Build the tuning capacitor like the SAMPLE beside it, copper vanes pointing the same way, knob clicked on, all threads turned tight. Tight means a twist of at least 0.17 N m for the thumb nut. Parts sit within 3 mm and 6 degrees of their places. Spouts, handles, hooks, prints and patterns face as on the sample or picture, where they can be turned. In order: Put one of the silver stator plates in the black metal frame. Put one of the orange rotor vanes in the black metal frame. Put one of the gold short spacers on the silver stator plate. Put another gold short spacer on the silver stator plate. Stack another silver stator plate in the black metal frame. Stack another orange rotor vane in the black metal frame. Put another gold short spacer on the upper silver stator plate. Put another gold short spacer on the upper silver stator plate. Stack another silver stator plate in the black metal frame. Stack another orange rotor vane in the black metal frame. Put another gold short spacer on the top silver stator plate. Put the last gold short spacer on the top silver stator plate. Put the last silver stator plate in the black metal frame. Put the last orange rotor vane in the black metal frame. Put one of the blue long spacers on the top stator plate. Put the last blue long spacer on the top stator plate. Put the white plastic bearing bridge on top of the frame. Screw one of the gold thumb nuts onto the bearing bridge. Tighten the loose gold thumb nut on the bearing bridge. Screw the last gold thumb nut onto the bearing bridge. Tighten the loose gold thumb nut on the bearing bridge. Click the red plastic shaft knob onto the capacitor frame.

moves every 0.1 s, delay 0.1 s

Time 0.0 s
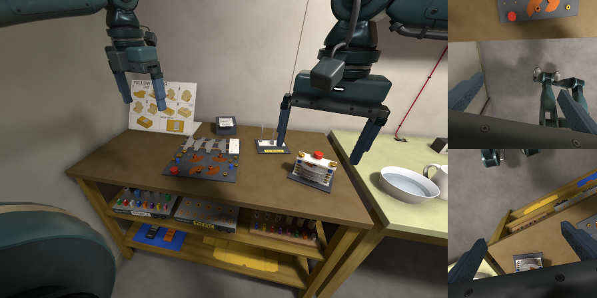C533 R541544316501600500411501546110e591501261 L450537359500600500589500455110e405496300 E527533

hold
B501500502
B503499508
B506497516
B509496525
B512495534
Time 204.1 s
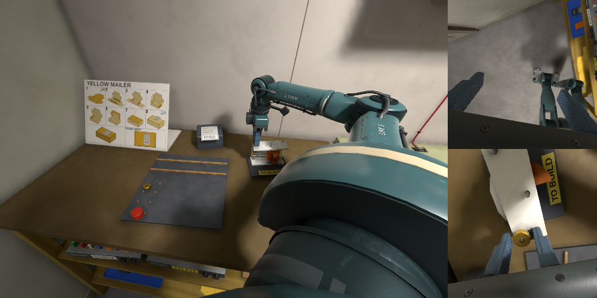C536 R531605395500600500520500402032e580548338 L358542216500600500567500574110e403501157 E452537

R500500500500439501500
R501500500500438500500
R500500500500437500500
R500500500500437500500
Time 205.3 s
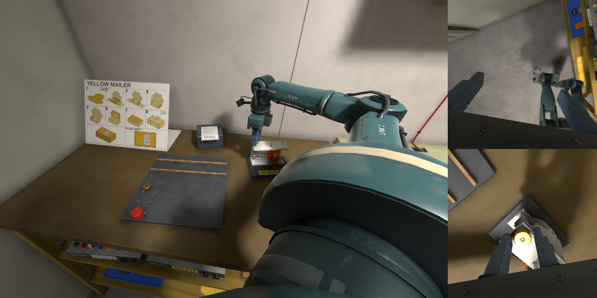C536 R531605395501600500526500597032e580548338 L358542216500600500567500574110e403501157 E452537

R499500500500438501500
R500500500500438501500
R500499500500438500500
R500500500500438500500
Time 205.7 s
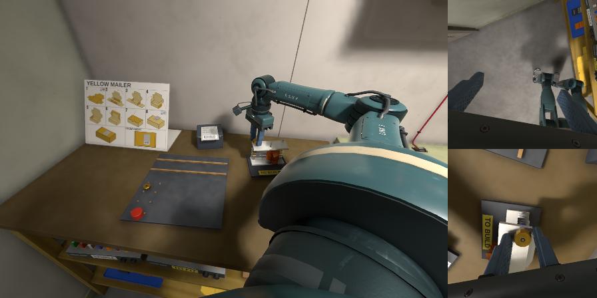C536 R531604395500600500440500580032e580548338 L358542216500600500567500574110e403501157 E452537

R500500500500438500500
R500500500500438500500
R500500500500442500481
R500500500500463500500
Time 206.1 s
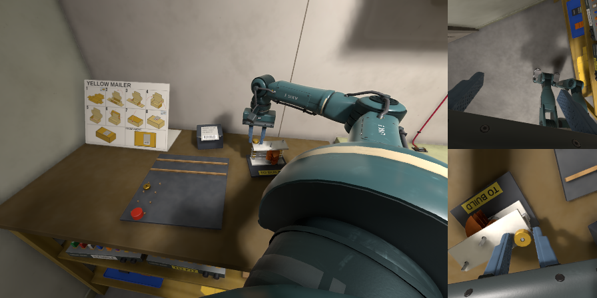C536 R531604395500600499400500505032e580548338 L358542216500600500567500574110e403501157 E452537

R500500500500486500500
R500500500
R500500500500504500500
R500500500500525500500
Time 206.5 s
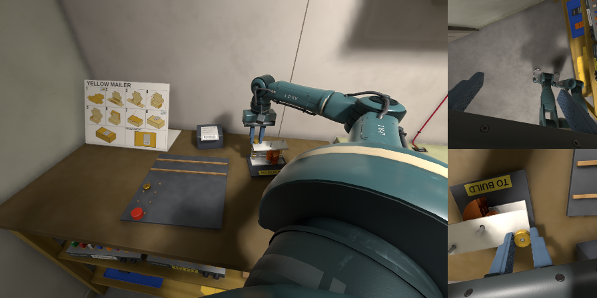C536 R531604395500600499400500494023e580548338 L358542216500600500567500574110e403501157 E452537

R500500500500548500500
R500500500500560500500
R500500500500561500500
R500500500500562500500
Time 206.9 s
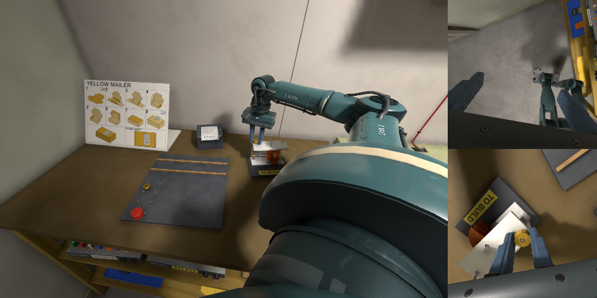C536 R531604395500600500424500565023e580548338 L358542216500600500567500574110e403501157 E452537

R501500500500562500500
R501500500500562500500
R501500500499562500500
R501500500499562500500
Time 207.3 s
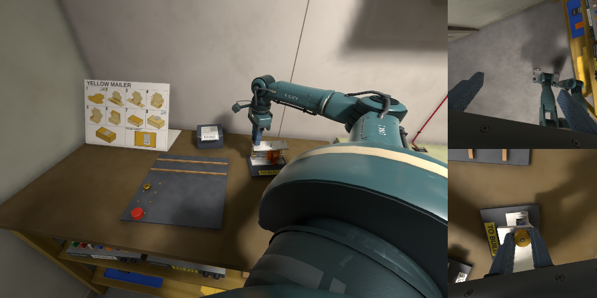C536 R531604395500600500504500600023e580548338 L358542216500600500567500574110e403501157 E452537

R501500499499562500500
R501500499499563500500
R501500499499563500500
R501500499499562500500
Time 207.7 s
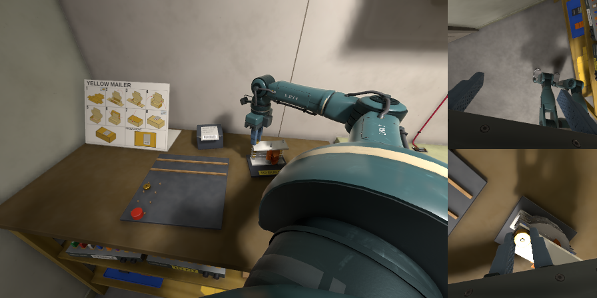C536 R531604395500600500581500559023e581548338 L358542216500600500567500574110e403501157 E452537

R501500499499562500500
R500500499499562500500
R500500499499563500500
R500500499499562500500
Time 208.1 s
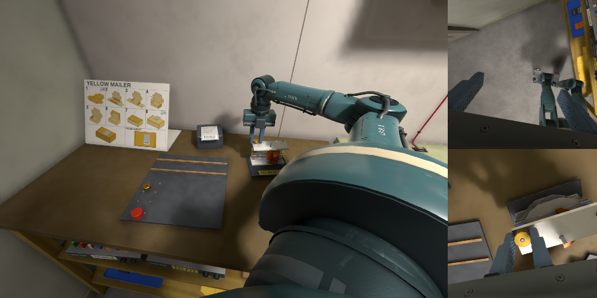C536 R531605395500600500597500474023e580548338 L358542216500600500567500574110e403501157 E452537

R500500499499562500500
R500500499499562500500
R500500499499562501500
R500500499499562501500
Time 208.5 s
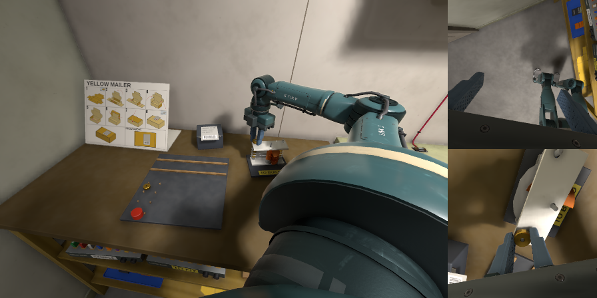C536 R531605395500600500539500408023e580548338 L358542216500600500567500574110e403501157 E452537

R500500499499558500500
R500500499499537500500
R500500499500514500500
hold
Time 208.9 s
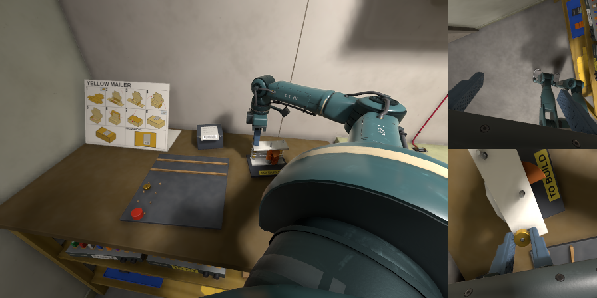C536 R531605395500600500485500401023e580548338 L358542216500600500567500574110e403501157 E452537

hold
R500500499500500500510
R500501499500496500509
R500500500500475500500
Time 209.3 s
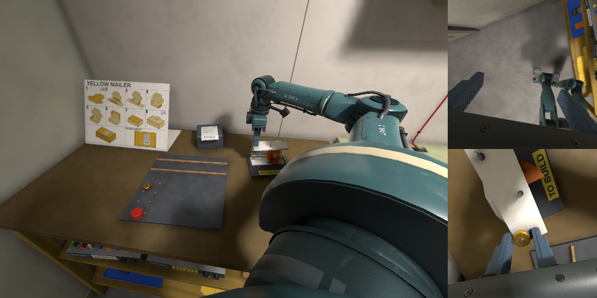C536 R531605394500600500487500401033e581548338 L358542216500600500567500574110e403501157 E452537

R500500501500452500500
R500500501500441501500
R500500500500438501500
R500500500500438500500
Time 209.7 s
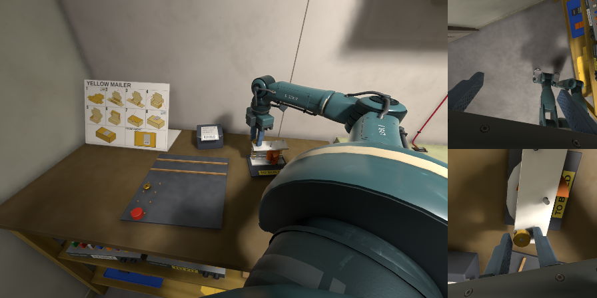C536 R531605395499600499559500419032e580548338 L358542216500600500567500574110e403501157 E452537

R500500500500438500500
R500500500500438500500
R500500500501438500500
R500500500501438500500
